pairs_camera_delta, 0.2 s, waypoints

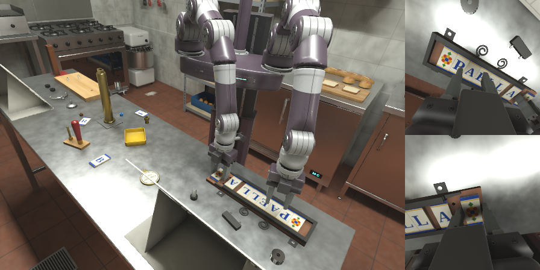R 65 143 900, -7 82 56, -74 -42 52, 43. L 230 203 734, -7 83 56, -93 -25 26, 43. Base. Camera 639, 6 -83 -55

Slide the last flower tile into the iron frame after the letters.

R: position x=+0 y=-2 z=-2 grip=+8 | base forward=+0 left=+0 turn_left=+0.0
